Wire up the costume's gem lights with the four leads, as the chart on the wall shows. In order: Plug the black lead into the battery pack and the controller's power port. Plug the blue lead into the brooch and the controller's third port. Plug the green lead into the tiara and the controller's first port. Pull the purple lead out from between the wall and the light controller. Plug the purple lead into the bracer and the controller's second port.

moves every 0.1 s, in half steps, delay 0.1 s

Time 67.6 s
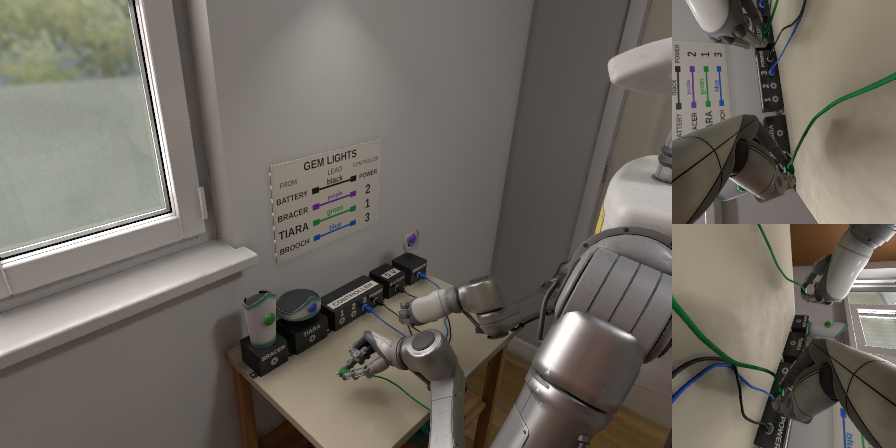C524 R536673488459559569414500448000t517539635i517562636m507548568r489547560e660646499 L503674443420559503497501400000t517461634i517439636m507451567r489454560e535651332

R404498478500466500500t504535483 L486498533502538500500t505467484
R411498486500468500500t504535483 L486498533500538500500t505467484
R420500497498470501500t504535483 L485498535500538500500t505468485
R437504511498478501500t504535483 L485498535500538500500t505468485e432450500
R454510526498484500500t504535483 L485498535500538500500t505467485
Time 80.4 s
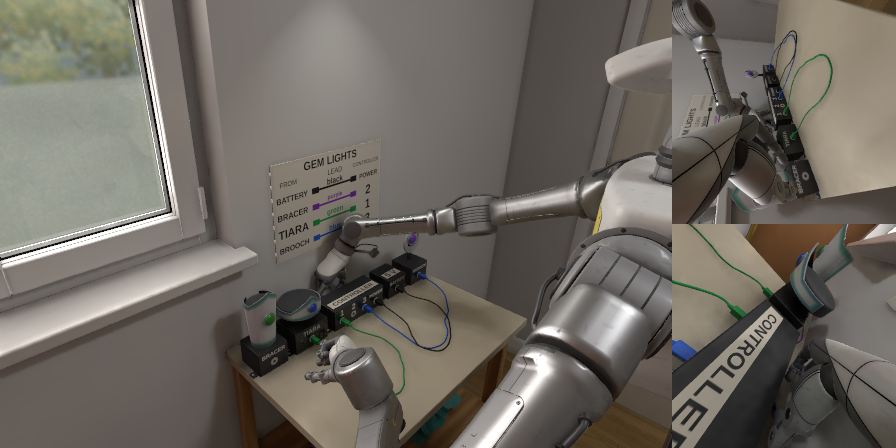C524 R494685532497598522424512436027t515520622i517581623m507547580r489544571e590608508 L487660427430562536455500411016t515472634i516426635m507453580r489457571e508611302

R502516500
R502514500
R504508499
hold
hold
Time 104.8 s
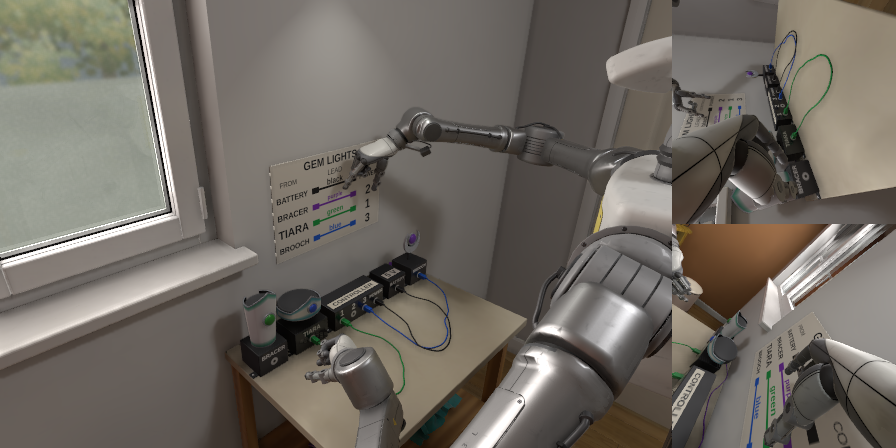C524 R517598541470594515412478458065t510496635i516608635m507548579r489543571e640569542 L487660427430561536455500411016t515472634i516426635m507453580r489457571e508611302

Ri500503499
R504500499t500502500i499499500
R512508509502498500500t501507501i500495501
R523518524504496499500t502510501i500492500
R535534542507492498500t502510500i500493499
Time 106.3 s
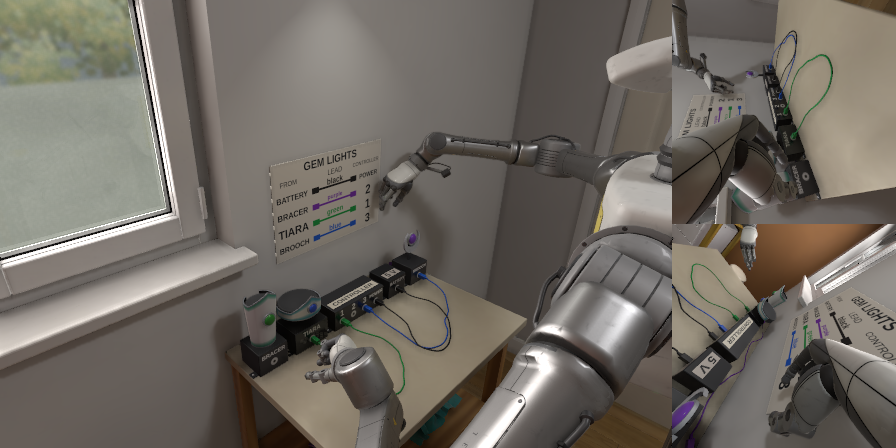C524 R543629575472592526422494438024t514523633i517578635m507547580r489543571e653580541 L487660427430561536455500411016t515472634i516426635m507453580r489457571e508611302

R516562527t500502501r500500501
R512566519t501511499i501490498m500500499r500500499
R508568516t500500501i499500500m500501500r500499500
R508566516t500499500i499502500
R507564514r500500501
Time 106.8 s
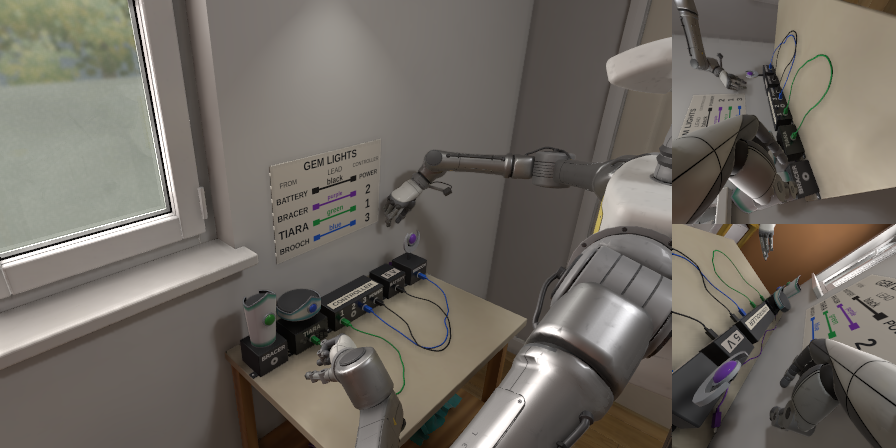C524 R547647582472592526423494437020t514525634i517576635m507547580r489543571e650589539 L487660427430561536455500411016t515472634i516426635m507453580r489457571e508611302

R506552510
R505538505
R504518501
hold
R502498499
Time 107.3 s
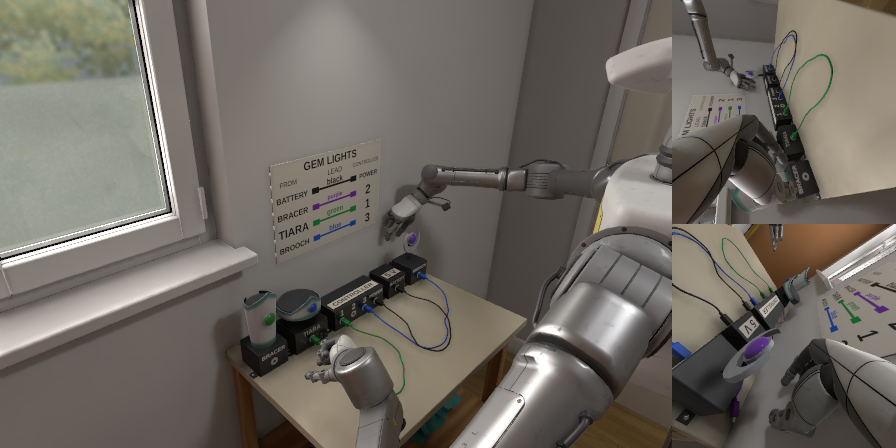C524 R548658584472592526422495437022t514524634i516578635m507547580r489543572e648594538 L487660427430561536455500411016t515472634i516426635m507453580r489457571e508611302

hold
R500500498
R500514498500502500500
R500532500
R500544500500504498500
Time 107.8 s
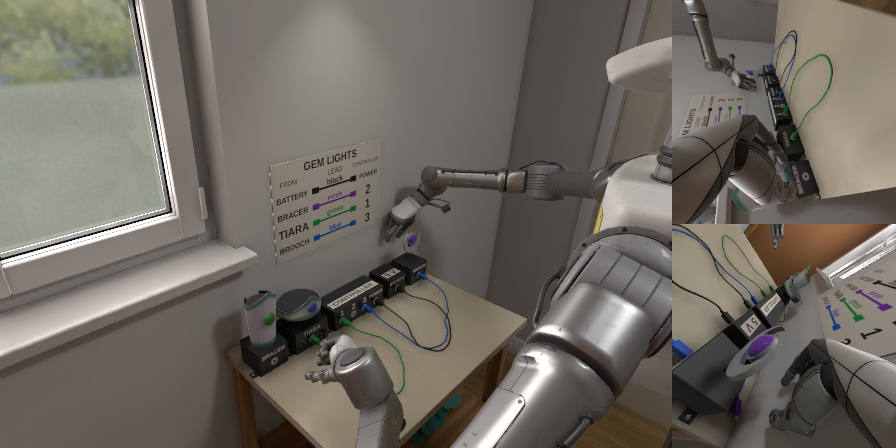C524 R547663584473592527422495438022t514524634i516578635m507547580r489543572e646596537 L487660427430561536455500411016t515472634i516426635m507453580r489457571e508611302

R500548500
R500548500500504500500e476520490
R502546500
R500542500
R500540500
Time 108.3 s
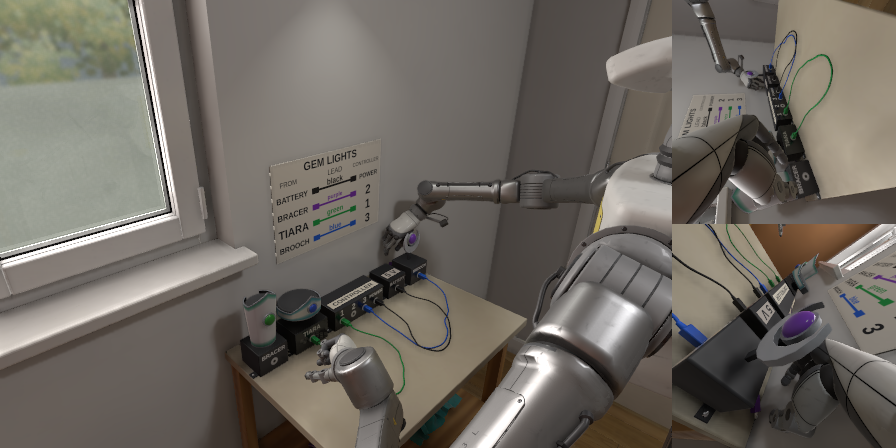C524 R547675585474593527420495440022t514524634i516578635m507547580r489543572e641602535 L487660427430561536455500411016t515472634i516426635m507453580r489457571e508611302

R498538500
R500534500
R500526500
R500522500
R500520500
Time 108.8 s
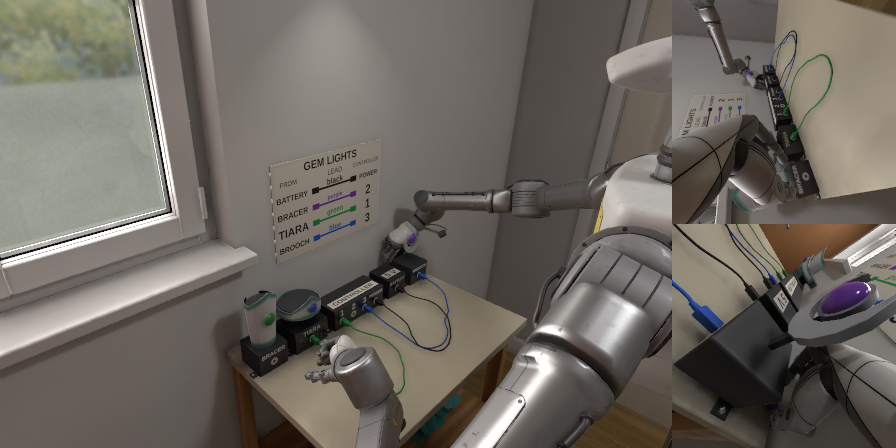C524 R547684585473592527420495440022t514524634i516578635m507547580r489543572e636606532 L487660427430561536455500411016t515472634i516426635m507453580r489457571e508611302

R498518500r501500499
R498510500
hold
R500504502t501504500i500498500
Ri500497500r500500501
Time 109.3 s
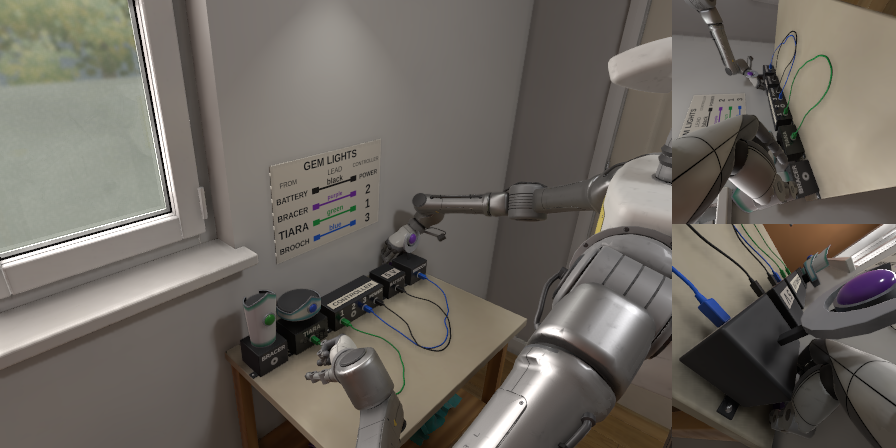C524 R547686585473592528421495439022t514524634i516577635m507547580r490543571e633607531 L487660427430561536455500411016t515472634i516426635m507453580r489457571e508611302

Rt501504500
Rt501504500i500497500
Ri500497500
Rt501503500i500497500
Rt501503500i500497500
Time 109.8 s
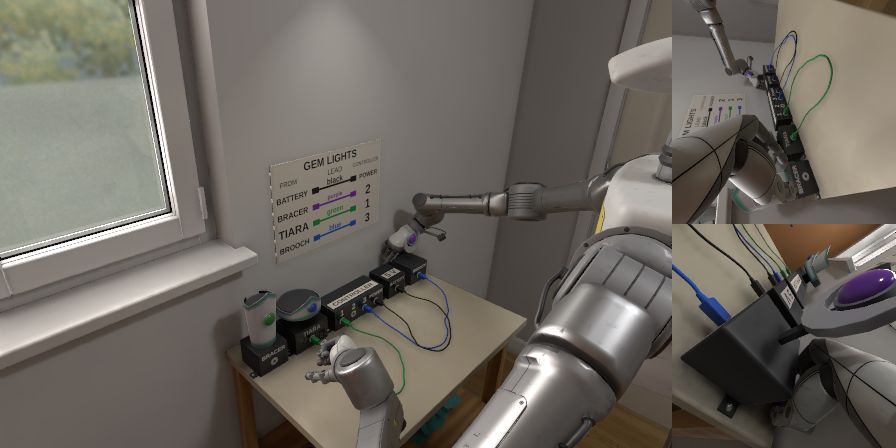C524 R547686586473592528421495439016t515528634i517573635m507547580r489543572e633607531 L487660427430561536455500411016t515472634i516426635m507453580r489457571e508611303

Rt501504500i500497500
Ri500497500
Rt501504500i500497500
Ri500496500
Rt501504500
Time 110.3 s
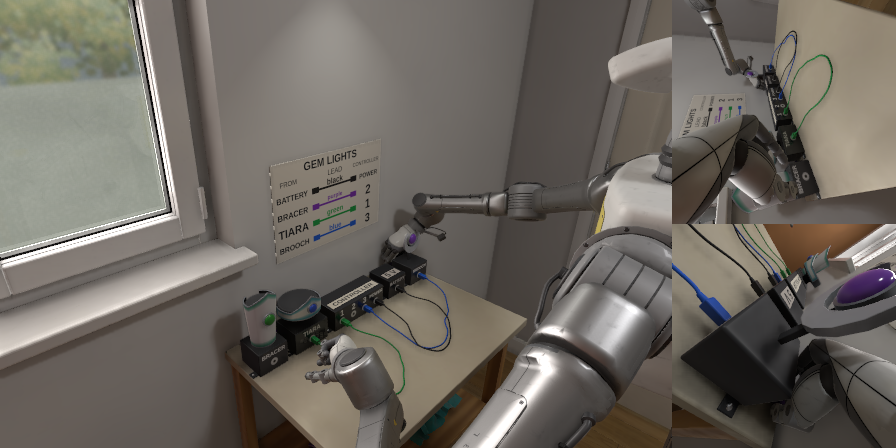C524 R547686586473592527421495439010t515531634i517569635m507547580r489543572e633607531 L487660427430561536455500411016t515472634i516426635m507453580r489457571e508611303

Rt501504500i500496500
Rt501504500i500501500
Rt500501500i500499500
Rt501513496i502487496m500500498r500500498
Rt503526491i504474490m500500496r500500497
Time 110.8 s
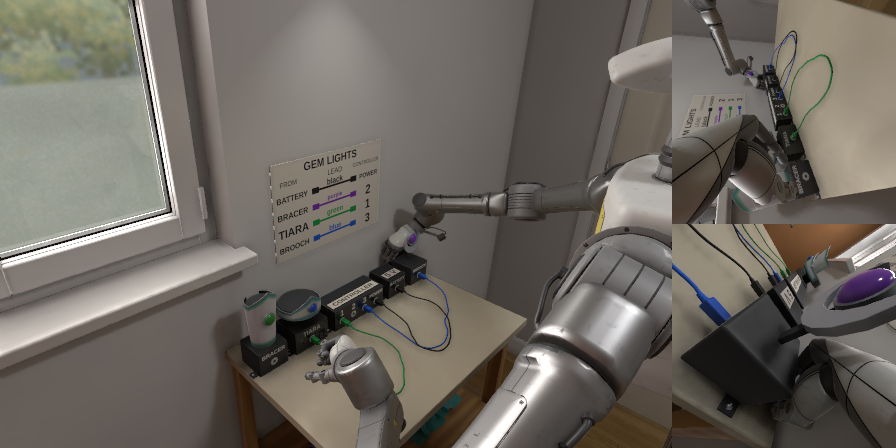C524 R547686586473592527421495439005t516534634i517565635m507547580r489543571e633607531 L487660427430561536455500411016t515472634i516426635m507453580r489457571e508611303

Rt504533485i506469485r500500497
Rt503531486i505473487m500500497r500500497
Rt503531486m500500497r500500497
Rt503530487m500500497r500500497
Rt503529487i505472486m500500497r501501497
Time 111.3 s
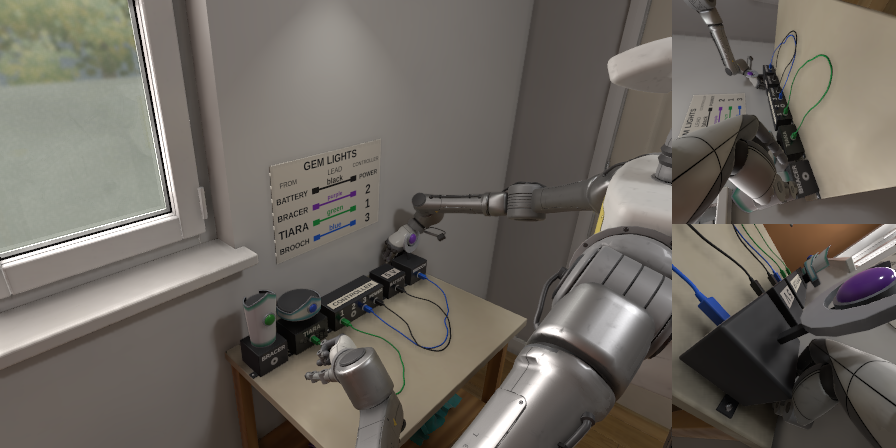C524 R547686586474593527421495439000t517538633i518562634m507548574r489544566e633607531 L487660427430561536455500411016t515472634i516426635m507453580r489457571e508611302

Rt503529487m500500497r501501497
Rt503530487m500500497r500501497
Rt503530487m500500497r500501497
Rt503530486m500500497r500501497
Rt503530487m500501497
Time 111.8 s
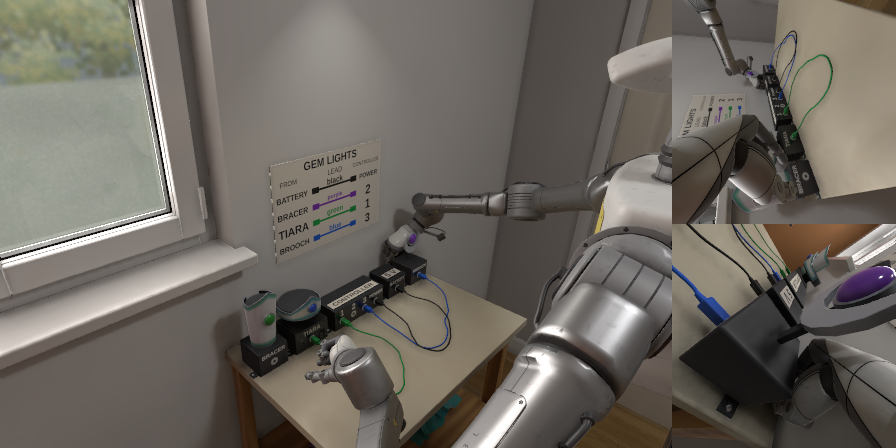C524 R547686586474593527421495439000t517538633i517561634m507548570r489546562e633607531 L487660427430561536455500411016t515472634i516426635m507453580r489457571e508611302

Rt503530487r500501498
R500502498t503529487
R500494498t503529487
R503486497t503529487
R503478497t503530487
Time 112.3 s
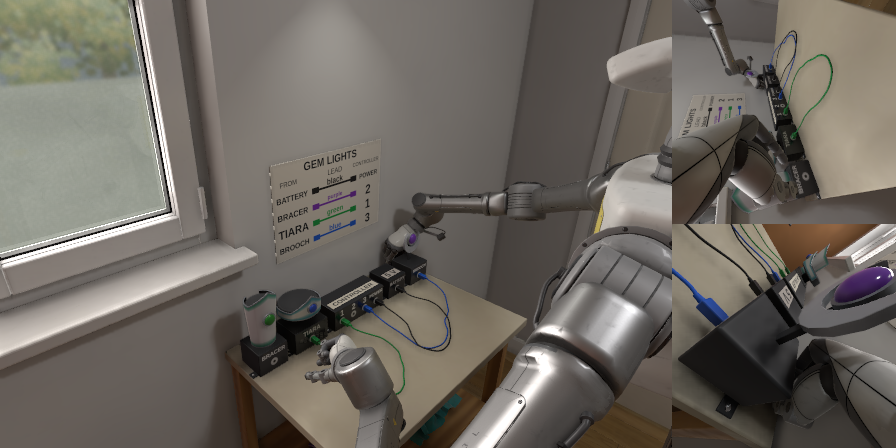C524 R547685586474593527420495440001t517538633i517561634m507549568r489547560e634607531 L487660427430562536455500411016t515472634i516426635m507453580r489457571e508611302

R503472497t502528488i505474487
R503466495t501520492i504481492
R505460495t500518493i503482492e519478513
R505454495t500511497i500489496
R505450495t500511497
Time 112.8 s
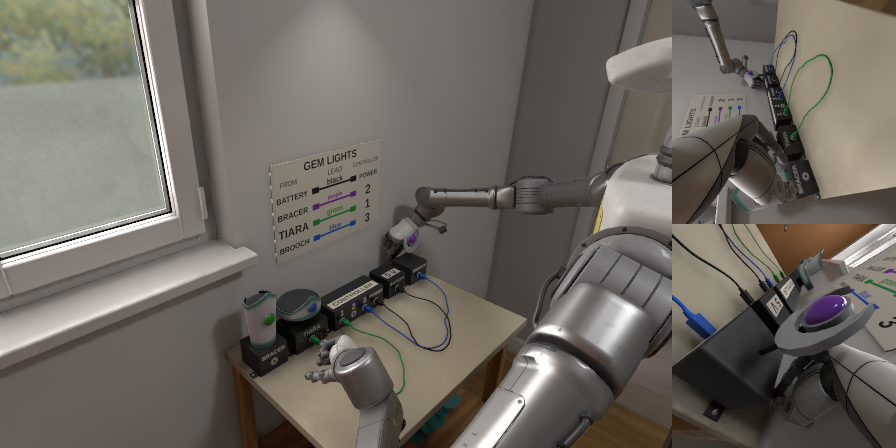C524 R547675585474593528420495440001t516538633i517562634m507549567r489547560e641602534 L487660427430561536455500411016t515472634i516426635m507453580r489457571e508611302

R503450495t500512496
R503456495t500512496
R503472497t500515494i502485494
Rt501518493i504482492
Rt501522491i504478490
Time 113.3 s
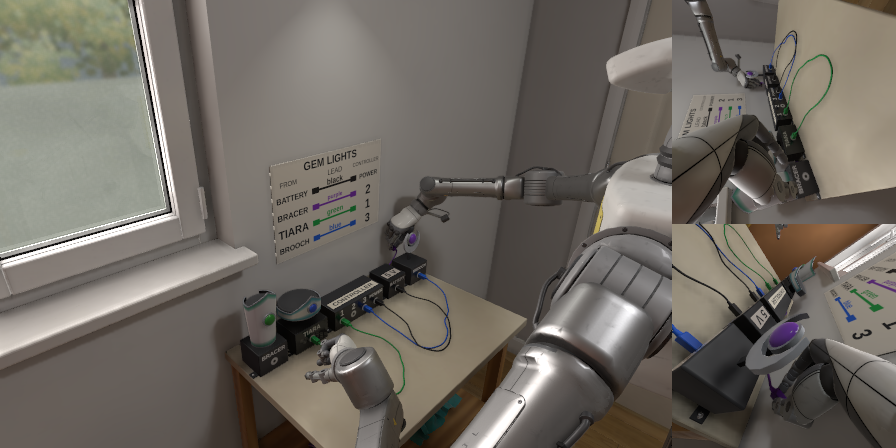C524 R548668584474593527420495440001t517538633i518562634m507549567r489547560e645598536 L487660427430561536455500411016t515472634i516426635m507453580r489457571e508611302

R500498498t501525490i504476489
Rt502527488i501473486
Rt503528487i501471485
Rt503529487
Rt503529487
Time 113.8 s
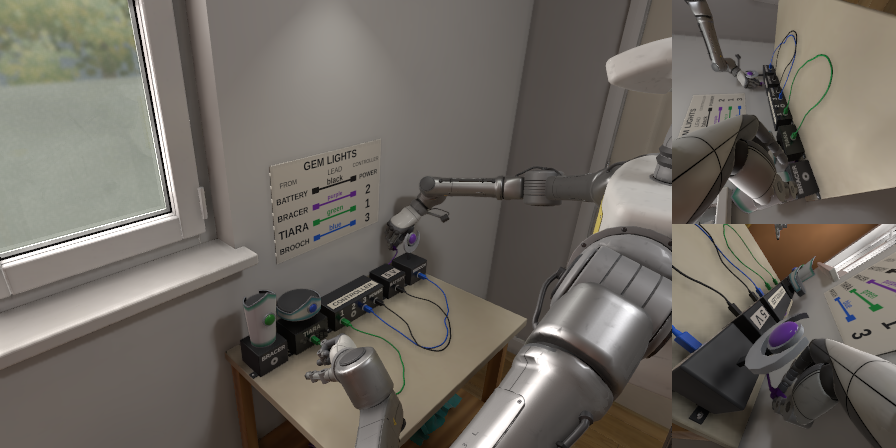C524 R548668585474593527420495440000t517539633i517562634m507549567r489547560e645598536 L487660427430561536455500411016t515472634i516426635m507453580r489457571e508611302

Rt503529487i506472486
Rt503529487
Rt503529487
Rt503529487
Rt503529487
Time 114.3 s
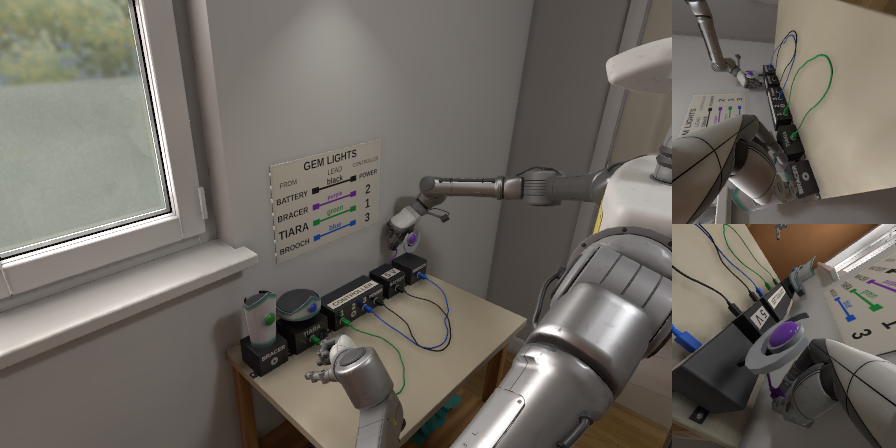C524 R548668585474593527420495440000t517539633i517562634m507549567r489547560e645598536 L487660427430561536455500411016t515472634i516426635m507453580r489457571e508611302

Rt503529487
Rt503529487
Rt503529487
Rt503529487
Rt503529487
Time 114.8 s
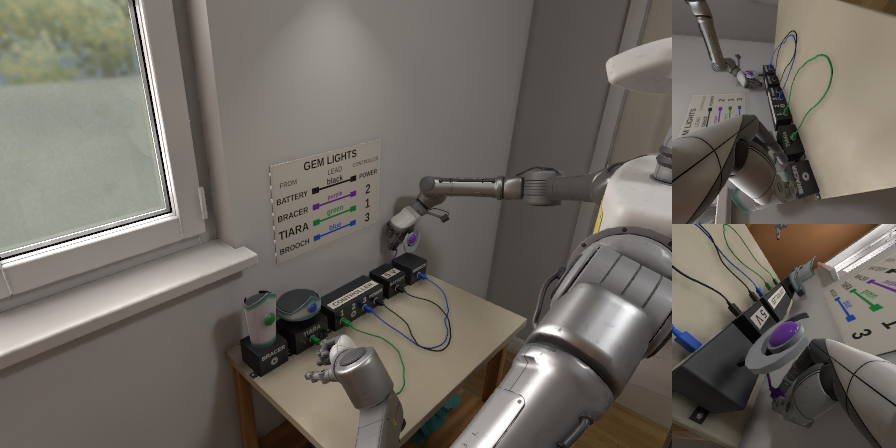C524 R548668585474593527420495440000t517539633i517562634m507549567r489547560e645598536 L487660427430561536455500411016t515472634i516426635m507453580r489457571e508611302

Rt503529487
Rt503529487
Rt502529487
Rt502529487
Rt502529487i506471485
Rt502529487
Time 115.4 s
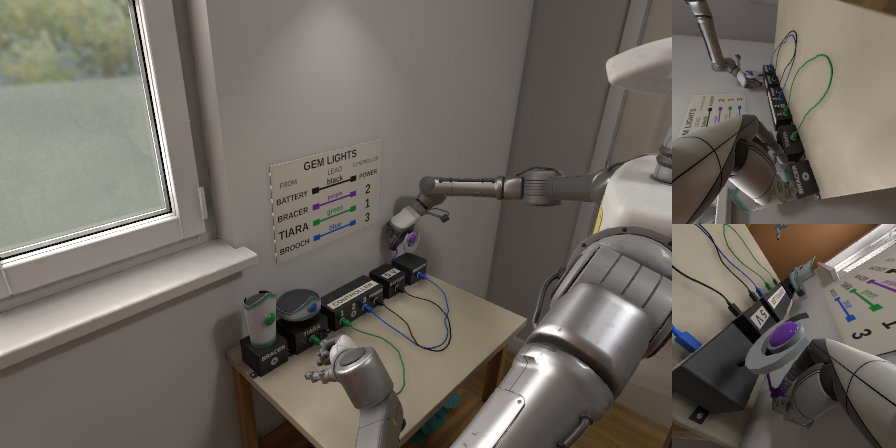C524 R548668585474593527420495440000t517539633i517562634m507549567r489547560e645598536 L487660427430561536455500411016t515472634i516426635m507453580r489457571e508611302

Rt502529487
Rt502529487
R503496497t502529487
R503484497t502529487
R501468496t502529487
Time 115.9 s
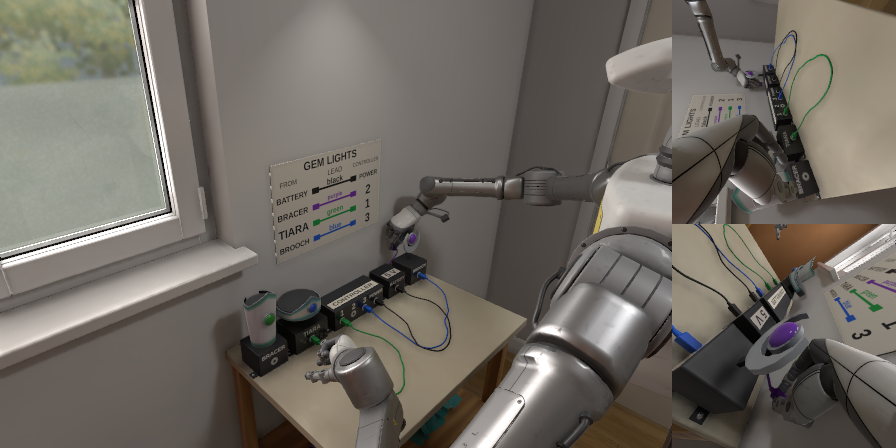C524 R548667584474593527420495440000t517539633i517562634m507549567r489547560e646598536 L487660427430561536455500411016t515472634i516426635m507453580r489457571e508611302

R500450494t502529487
R500440494t502529487e508468510
R501430494t502529487e509462513
R500424492t502529487e510462511
R500422492t502529487e506466510
